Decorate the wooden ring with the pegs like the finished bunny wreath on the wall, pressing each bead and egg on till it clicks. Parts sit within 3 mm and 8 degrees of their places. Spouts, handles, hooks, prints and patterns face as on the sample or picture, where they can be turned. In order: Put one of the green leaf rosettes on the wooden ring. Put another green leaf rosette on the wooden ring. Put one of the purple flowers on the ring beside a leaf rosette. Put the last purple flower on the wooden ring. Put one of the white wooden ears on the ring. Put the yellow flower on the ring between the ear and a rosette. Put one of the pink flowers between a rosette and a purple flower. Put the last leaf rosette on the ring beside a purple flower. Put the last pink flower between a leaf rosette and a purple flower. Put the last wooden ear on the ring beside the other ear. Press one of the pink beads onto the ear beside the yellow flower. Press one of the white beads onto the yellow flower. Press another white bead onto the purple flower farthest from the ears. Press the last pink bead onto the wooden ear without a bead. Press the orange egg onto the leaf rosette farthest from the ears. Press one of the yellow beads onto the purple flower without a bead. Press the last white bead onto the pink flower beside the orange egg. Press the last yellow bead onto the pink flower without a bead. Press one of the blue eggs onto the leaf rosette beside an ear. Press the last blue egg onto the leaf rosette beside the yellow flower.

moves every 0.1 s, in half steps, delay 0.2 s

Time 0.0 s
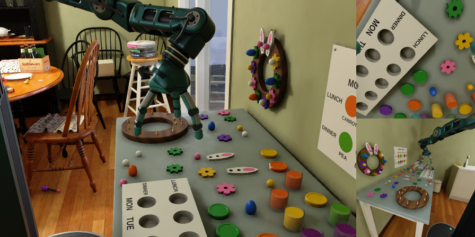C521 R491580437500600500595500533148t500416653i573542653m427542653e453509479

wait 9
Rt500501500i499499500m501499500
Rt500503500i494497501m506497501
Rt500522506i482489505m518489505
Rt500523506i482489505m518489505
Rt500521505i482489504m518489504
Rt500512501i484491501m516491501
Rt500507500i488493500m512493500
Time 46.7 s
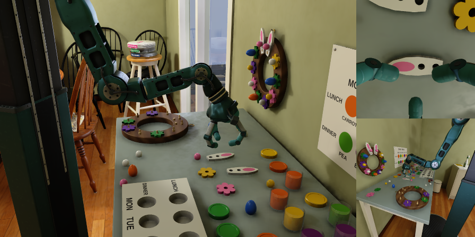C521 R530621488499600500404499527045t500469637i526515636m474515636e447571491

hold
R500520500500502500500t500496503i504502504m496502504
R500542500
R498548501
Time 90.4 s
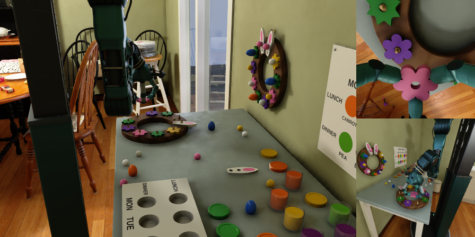C521 R455611572501600500426500433039t500472636i524514636m476514636e447588504

hold
R500500503500500500500
R500500500500500500500
hold
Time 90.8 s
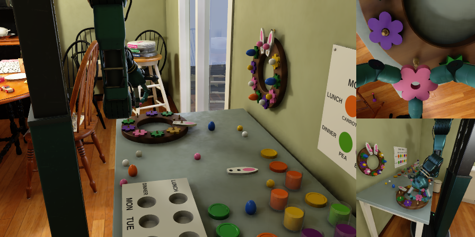C521 R451614571500600500429500429039t500472636i524514636m476514636e447588501

R502504499
R505522496
R508542494
R506544495
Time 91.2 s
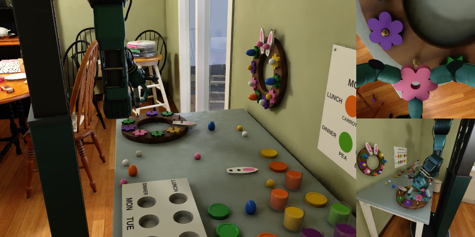C521 R452616571500600500429500429039t500472636i524514636m476514636e447588500

R504536499
R500530500
R500526500
R500516500
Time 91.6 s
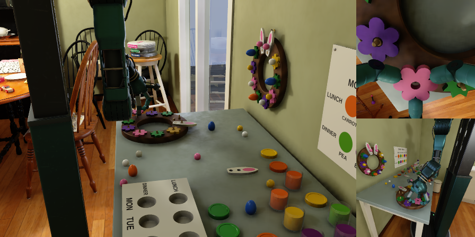C521 R452624570500600500429499429039t500472636i524514636m476514636e447588496

hold
hold
Rt500504498i496499499m504498499
Rt500503498i497499499m503499499
Rt500501500i499500500m501499500
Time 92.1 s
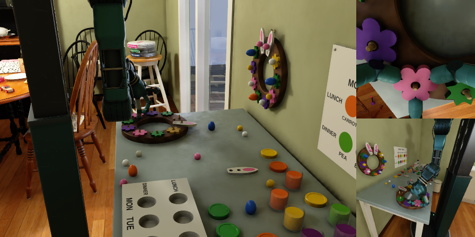C521 R452626570500600500429500429039t500472636i524514636m476514636e447588495

Rt500499500i501500500m499500500
Rt500498500i501501500m499501500
Rt500497500i502501500m498501500
Ri502501500m498501500
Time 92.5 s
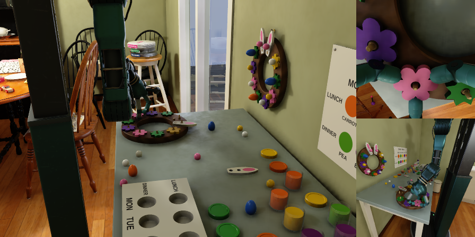C521 R452626570500600500429500429040t500472637i524514636m476514636e447588495

Rt500498500
hold
R500496500i501501500m499501500
R503478500
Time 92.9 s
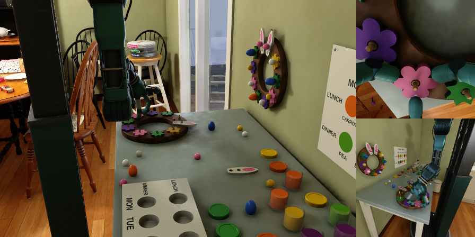C521 R452626570500600500429500429045t500469636i526515636m474515636e447588495

R509458499500502500500
R540446493500516500500
R574448483500534500500
R599464473500546500500
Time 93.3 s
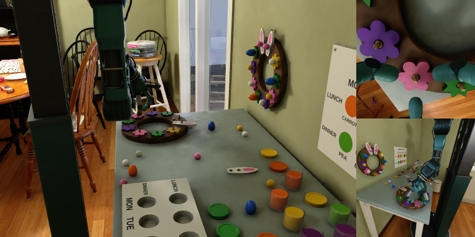C521 R456618570500600500427500432046t500469636i527516636m473516637e447588498

R607482467500550500500
R609494460499552498500
R606500452499552498500
R603502445499552498500
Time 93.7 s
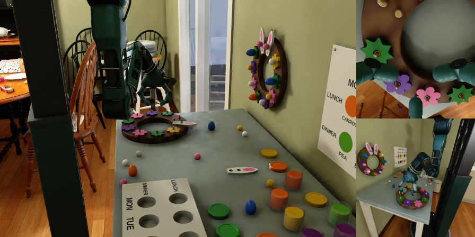C521 R477613563499600501408499461046t500469636i527516636m473516637e447588500

R601502442499552498500
R599500436499552498500
R594500429499552498500
R588502424499552498500
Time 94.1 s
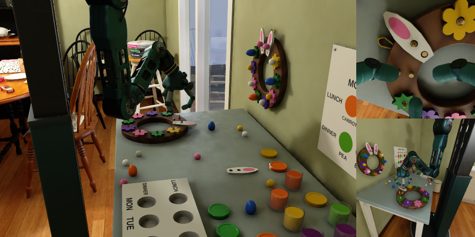C521 R498613551499600501400499497046t500469636i527516636m473516637e449588502

R586502421499554498500
R582502416499554498500
R577500412497552500500
R571500407497552500500
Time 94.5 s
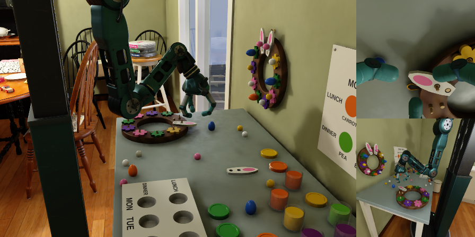C521 R515613535499600501406499534046t500469636i527516636m473516637e454588505

R566500403499552498500
R560502399499552498500
R556502397497552500500
R550500395497552500500
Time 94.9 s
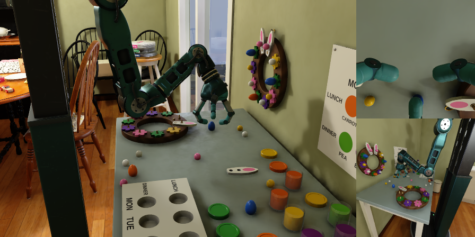C521 R529613515499600502424499565046t500469636i527516636m473516637e462587505

R544500391497552500500
R538502389499552498500
R532504388497552500500
R523510389497552500500
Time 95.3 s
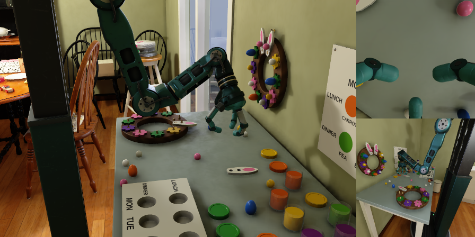C521 R538614493500600501454499589046t500469636i527516636m473516637e471585502

R518518393497550500500
R510530416499544498500
R506538444499534498500
R503528473497518500500
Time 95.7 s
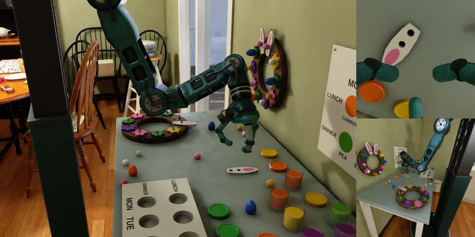C521 R542617472500600501487499599046t500469636i527516636m473516636e478582496

R500512493
hold
R500500503500500500500
R500504500t500497502i503502503m497502503
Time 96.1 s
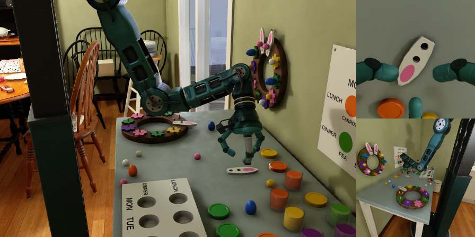C521 R543621468500600500495500600046t500469636i527516636m473516637e479582495

R500520500t500497503
R501540502t500497503
R501546502
R501542502
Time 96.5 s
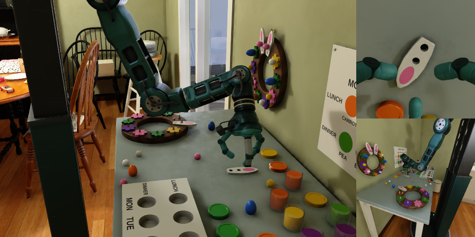C521 R543625468500600500496500600052t500466639i530517639m470517639e478582495

R500532500
R498522501
R500510500
hold
